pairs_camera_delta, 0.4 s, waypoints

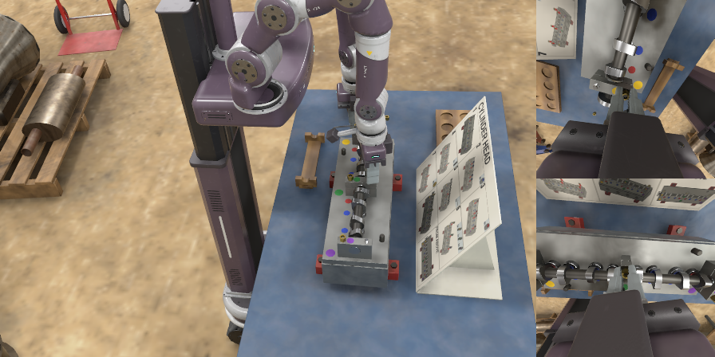R 251 -6 1423, 13 71 69, 7 69 -72, 12. L 236 -145 1567, 12 71 69, -99 4 13, 12. Base. Camera 1196, -12 -71 -69

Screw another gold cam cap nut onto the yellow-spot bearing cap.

R: position x=-1 y=-1 z=-1 rotation rx=+0.1 ry=+0.2 rz=+0.3 grip=+15 | L: position x=+0 y=-1 z=+0 rotation rx=+0.1 ry=+0.3 rz=+0.3 grip=+10 | base forward=+0 left=+0 turn_left=+0.0
